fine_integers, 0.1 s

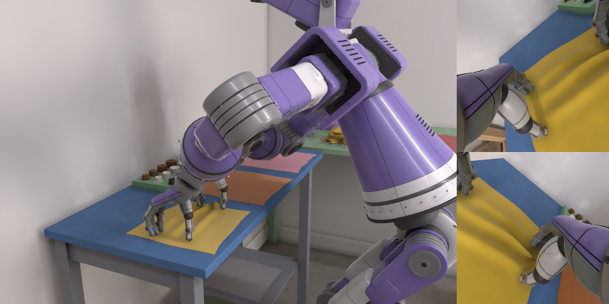R 383 141 21, 0 0 -100, 99 11 0, 56, tips 15 11 125, 21 82 126, 4 83 125, -12 83 122. L 370 328 19, 0 0 -100, -100 -2 0, 71, tips 15 -4 124, 21 -90 126, 4 -90 125, -12 -91 122. Base. Camera -226 1071 484, 49 -83 -27, -86 -50 -2
38279,14097,2091,20893,23413,-3,5595,1502,1139,12464,2063,8204,12561,398,8264,12544,-1213,8300,12190,37005,32811,1909,-22460,21935,-14,7136,1486,-392,12423,2105,-9032,12556,396,-9025,12521,-1218,-9084,12157,0,0,0

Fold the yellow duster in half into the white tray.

38281,13996,1982,20896,23413,1,5577,1499,1088,12464,2070,8273,12545,394,8310,12532,-1217,8253,12188,37000,32819,1917,-22460,21934,-12,7177,1502,-385,12417,2110,-9011,12558,442,-9071,12507,-1224,-9111,12160,-11,4,0
